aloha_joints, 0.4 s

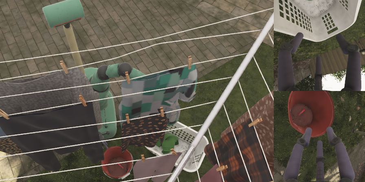R joints -14 55 56 74 1 -35 56, 463 108 451, 48 40 -78, 58 52 62, 40. L joints 63 40 44 78 -7 -39 -16, 346 613 430, 45 48 -76, -71 71 3, 80. Torso joints 26. Camera 1075 226 2554, -46 10 -88, 15 99 3
[1.102, 0.706, 0.760, 1.362, -0.130, -0.685, -0.274, 0.79, -0.246, 0.960, 0.973, 1.295, 0.026, -0.606, 0.979, 0.39, 0.026]

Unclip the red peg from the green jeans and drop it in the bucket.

done
